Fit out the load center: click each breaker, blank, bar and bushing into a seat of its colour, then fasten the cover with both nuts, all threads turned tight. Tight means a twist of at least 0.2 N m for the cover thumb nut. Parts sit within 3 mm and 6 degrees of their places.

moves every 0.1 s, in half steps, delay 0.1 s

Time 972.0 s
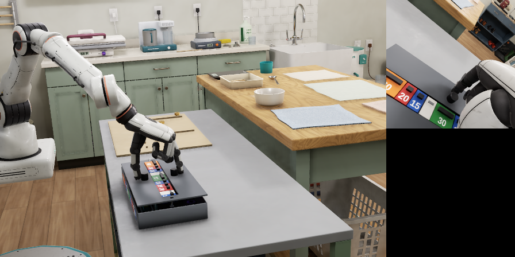C515 R466624596500600500597500524072t521506677i521635679m509564589r485561580l468560572e366527653

hold
R496496505
hold
R497494503
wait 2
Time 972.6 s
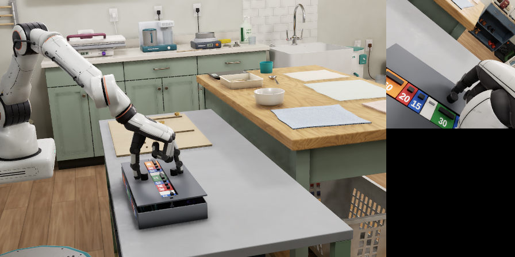C515 R465624596500600499597500524072t521506677i521635679m509564589r485561580l468560572e366527653

R498506501
R498514501
R498516501
R499508502
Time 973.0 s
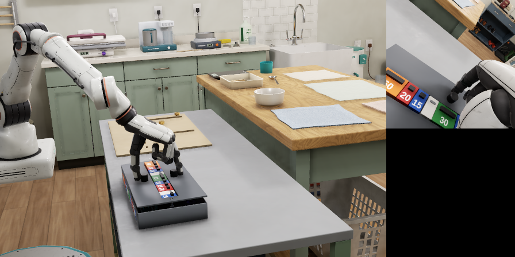C515 R465626596500600500597500524072t521506677i521635679m509564589r485561580l468560572e366528653

R499502502500500500500
hold
hold
R498498501t500506500i500494501
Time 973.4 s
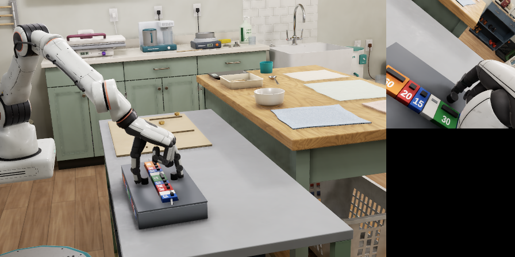C515 R466628596499600500597501524072t521506677i521635679m509564589r485561580l468560572e367528652

Rt501500500i500499500
Rt500499500i500501500
R498498501t500499500i500502500
Rt500498500i500502500
Rt500497500i500502500
hold
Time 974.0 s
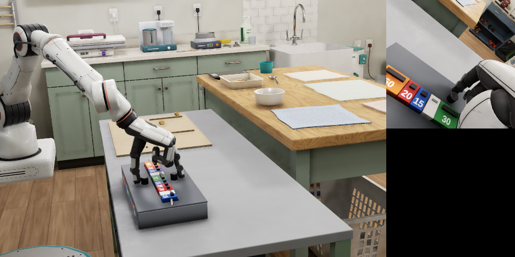C515 R465628596499600500597501524076t521504677i521638679m509564589r485561580l468560572e367528652

Rt500494500i500501500m500499506r500497504l501497503
Rt500493500i500501500m500499508r501496505l500498503
Rt500494500i500500499m500500508r500500507l500499506
Ri500499499m500500508r500499505l501499504
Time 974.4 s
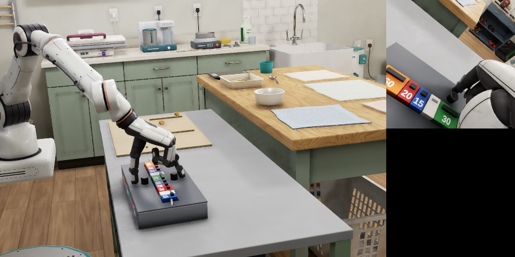C515 R465628596499600500597501524084t521496677i521639679m509563596r486558584l468558575e367528652

Ri500500499m500499507l502497505
Ri500503498r500500503l502498504
Ri500505497r500500503l501499503
Ri501506496r500500503l500500502
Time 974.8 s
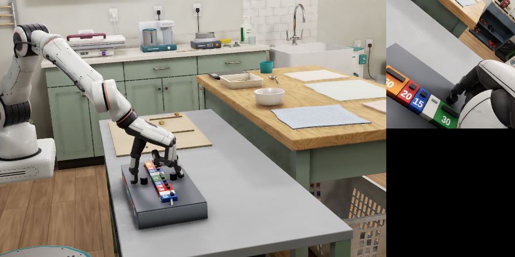C515 R466628596500600500597500524083t521494677i521636680m509562604r486558589l470555581e367528652

R498484501r500500503l500500502
R499462502i500501500m500500501r500500502
R499446502i499498502r500500502
R498446501m500500501l500500501
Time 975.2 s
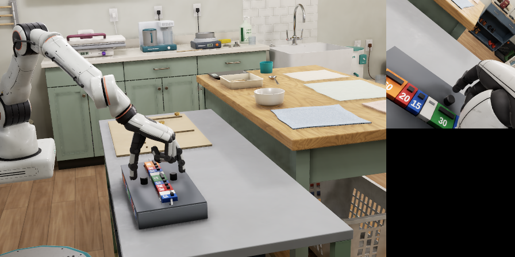C515 R465623596500600500597500524086t521494677i521641677m509562605r486557593l470555584e366527653

R498460501
R498482501
hold
R499498502
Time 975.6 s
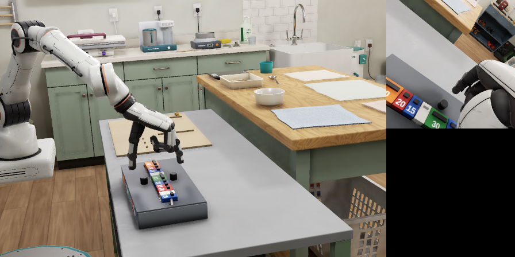C515 R465617596500600500597501524085t521494677i521639678m509562605r486557594l469555585e365525654

hold
Ri500501500
Rt500498500i500503500
Rt501494500i501506499
Rt501492499i501507498
Rt500493498i500506498
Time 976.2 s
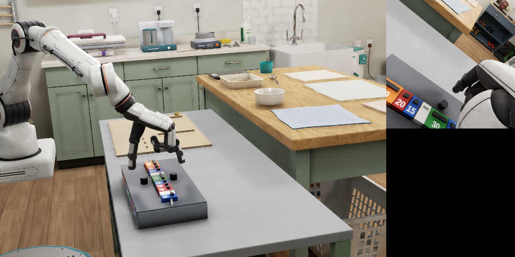C515 R465616596499600500597501524090t521491677i521642678m509562605r486557594l469555585e365526654

Rt500496499i500504499
hold
hold
hold
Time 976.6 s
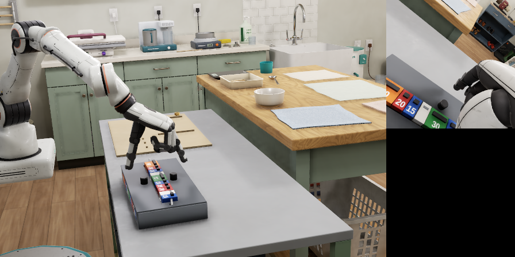C515 R465616596499600500597501524100t521484675i521649676m509562605r486557594l469555585e365526654

R498476514t500510502i500495502
R499456533t500512502i500489502
R500462568t500512501i500490502
R502486600t500510500i500490500
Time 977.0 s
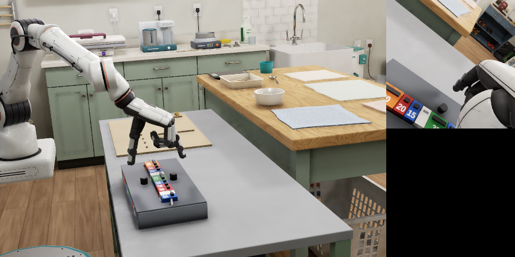C515 R466612599500600500597500524088t522493677i522642678m509562605r486557594l469555585e363523657

R503500625t500509500i500489500
R504506632t500510500i500490500
R505510636t500510500i500489500
R504508632t500509500i500490500
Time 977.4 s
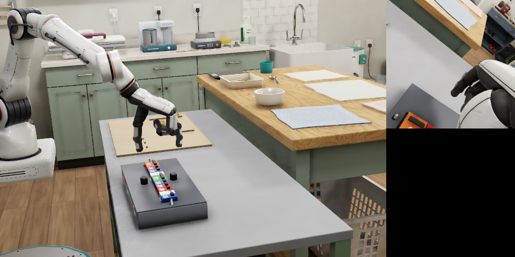C515 R466611624500600499597501524068t522505677i522628678m509562605r486557594l469555585e357515670

R503508633502500501500t500509500i500490500
R503510635t500508499i500489494
R503510633t500508495i500489487
R503508633t500508490i502489480
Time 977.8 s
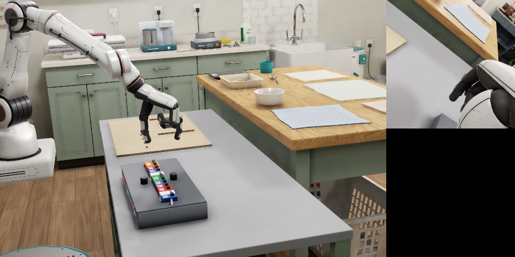C515 R467614653499600499597501523049t522517677i522613677m509562605r486557594l469555585e351510682

R504508632t501510483i502490485
R503510633502500499500t500504490i501496492
R503510633t500504490i500497498
R503510633t501505493i500498500
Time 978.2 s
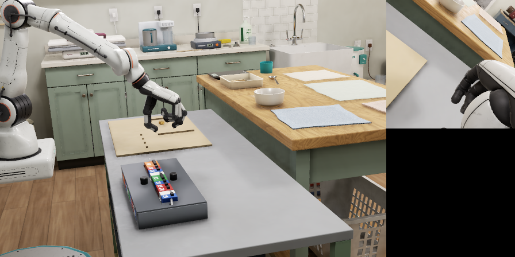C515 R468617682499600499597501523030t523529661i524599657m509562605r486557594l469555585e347508690

R503510633
R503510633t501503498
R504508630t500502500
R503510633502502499500t499500501i500497499r500500499l501500499
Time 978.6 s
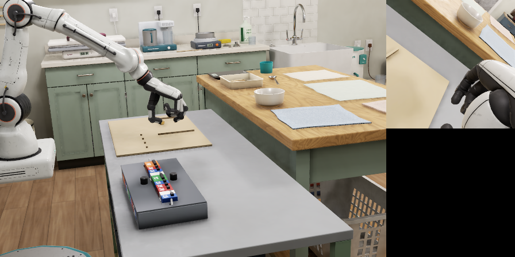C515 R468619711499600499597501523025t523534655i524598657m509562605r486557594l469555585e347507696

R503510633t500501500i500500499r500499500l501500500
R503510635i500501500
R504510632r500500501
R503510633
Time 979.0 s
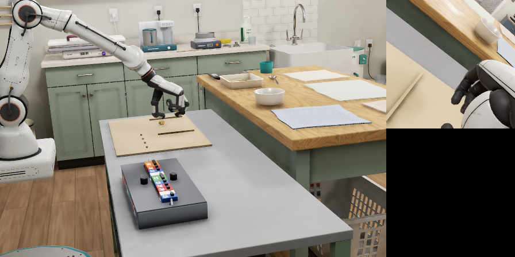C515 R469622740499600499598501522023t523535655i524597656m509562605r486557594l470555584e351509703

R504510632
R502510631
R502508631
R502508631
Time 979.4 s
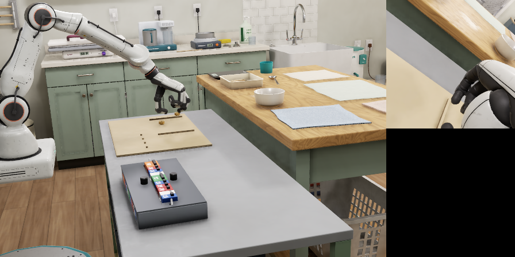C515 R470624769499600499598501522023t523535655i524598656m509562605r486557594l470555585e359513713

R502510629
R504510630
R504510632
R502510629
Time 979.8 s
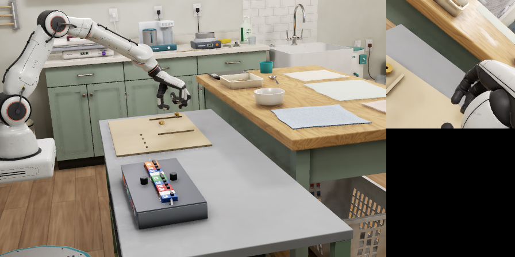C515 R471627798499600499598501522023t523535655i524598656m509562605r486557594l470555585e366521727

R502508623
R504508615
R502512592503500497500
R501520573
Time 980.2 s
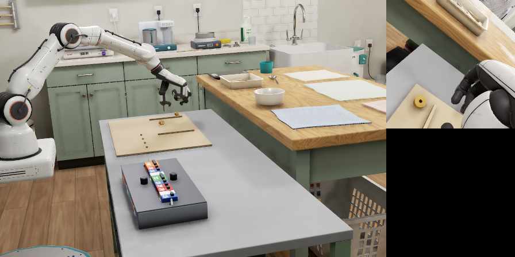C515 R472629825499600499598502522023t523535655i524598656m509562605r486557594l470555585e372535743

R502526546
R502528523
R500516506
hold
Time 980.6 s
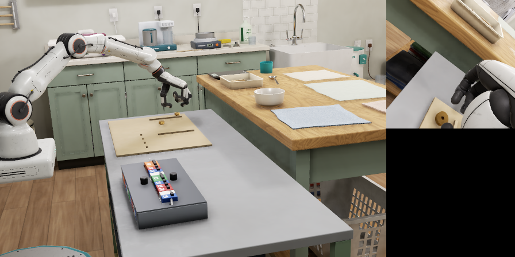C515 R472635837500600499598501522023t523535655i524598656m509562605r486557594l470555585e375544750

hold
hold
R501498498
hold
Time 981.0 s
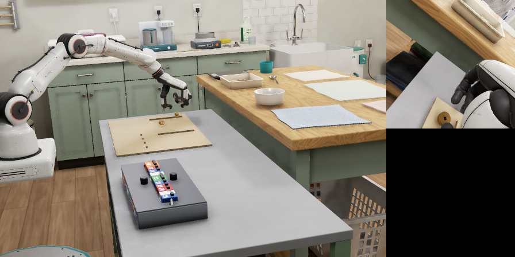C515 R472636837500600500598500522023t523535655i524598656m509562605r486557594l470555585e375544750

R501504496
R503516490
R501528490501502502500t501505500i501495500
R500532494t500503499i500498499r500500499l500500499
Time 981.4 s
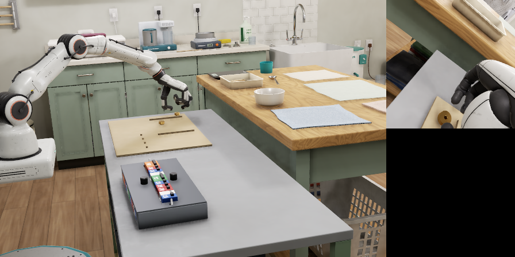C515 R473638837500600500598500522023t523535655i524598656m509562605r486557594l470555585e375545750

R499526498500500500500t500502500i500499500l500501500
R499520498i500499500
R499512498t501503499i501495499m500500497r500500498l500501498
Rt500499500i499500500m500500501r500500501l500499500
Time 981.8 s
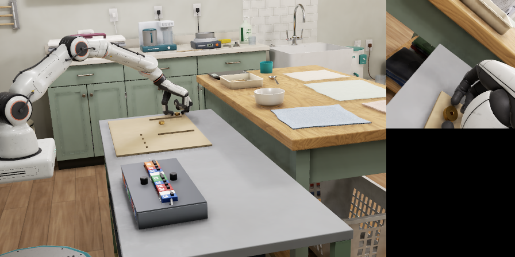C515 R472644836499600500598501521018t524539655i524595656m509562605r486557593l470556584e376547751

Rt500503499i500497499m500500499r500500499l501500500
R499496498t500501501i500499501m500500502r500500501l501500501
Rt500504501i500496501
Rt500503501i500496501
Rt500504500i500495500
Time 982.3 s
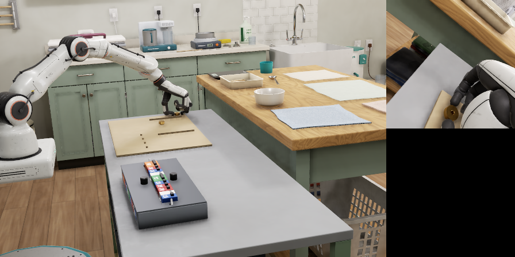C515 R473645836499600500598501521014t524541655i524592656m509561605r486557593l470556584e376547751

Ri501495500
Rt500499499i500498499
Rt501503498i501496498m500500497r500500498l500500498
Rt501507497i501493496m500499495r500500496l500500496
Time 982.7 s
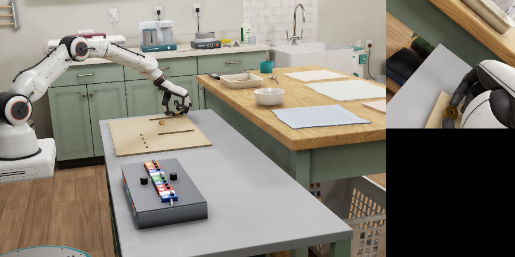C515 R473644836499600500598501521011t524543655i525588657m509561605r486557593l470556584e376547751

Rt501508497i501492497r500500496l501500496
Rt501509497i501491497m500500495r500500496l501501496
Rm500500495r500500496l501501497
Rm500500496r500501496l500501497
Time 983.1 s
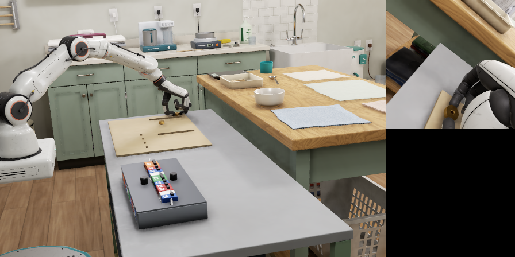C515 R472645836499600500598501521008t524544654i525587656m509561600r486557589l470556580e376547751

Rm500500496r500501496l500501497
Rm500500496r500501496l500501497
Rm500500496r499501496l500501497
R499496496m500501497l500501497
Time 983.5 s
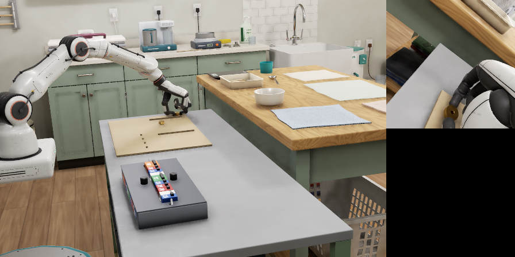C515 R473645836499600500598501521008t524544654i525587656m509561594r486558584l470558575e376547751

Rm500502498r499502498
hold
Rm500502498r500502499l500501499
hold
hold
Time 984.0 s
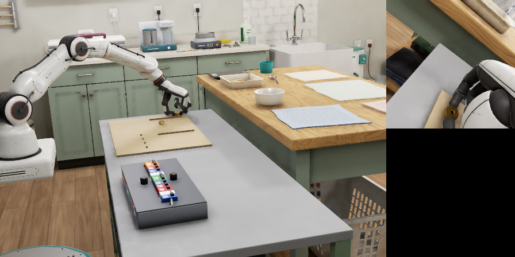C515 R473644836499600500598501521009t524544654i525587656m509564589r486560580l469560572e376547751

R499474489
R498452477
R496446447
R490462414
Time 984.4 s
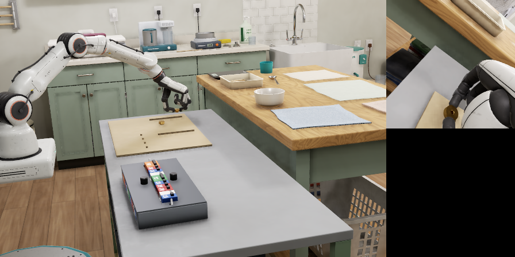C515 R473638833499600500598500522009t524545654i525586656m509564589r486560580l469560572e375543749

R489474389
R487484378
R488490375
R487490372
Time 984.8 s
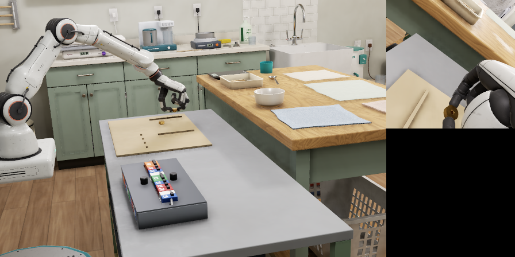C515 R470634809500600501598500522009t524545654i525586656m509564589r486560580l469560572e370528736

R487490374
R487490372
R488490375498498501500
R489488373
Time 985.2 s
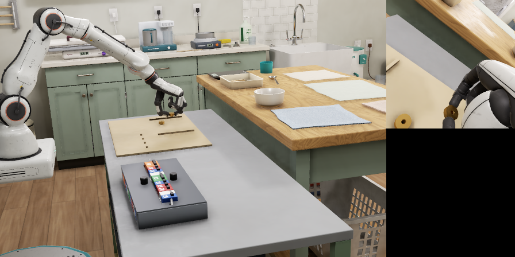C515 R468632781500600501598500522009t524545654i525586656m509564589r486560580l469560572e363517721

R489488373
R488490375
R488490370
R487488372
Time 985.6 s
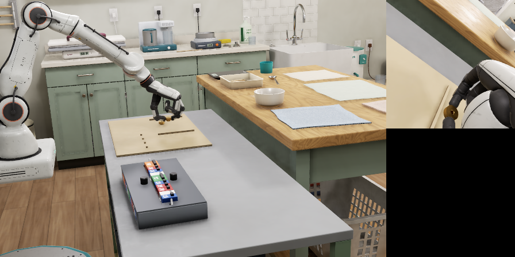C515 R466630754500600501597500523009t524545654i525586656m509564589r486560580l469560572e355511709

R487488374
R487490372
R490490371
R490490371
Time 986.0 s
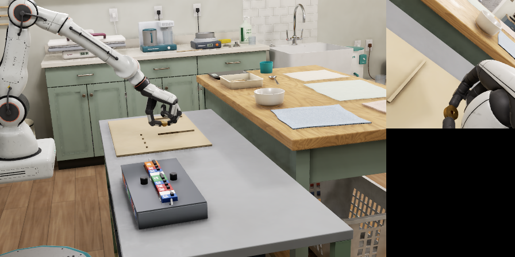C515 R463628727500600501597500522009t524545654i525586656m509564589r486560580l469560572e348508700

R488490370499498502500
R485490372
R488490370t502509497i502491496r500501499
R488492370
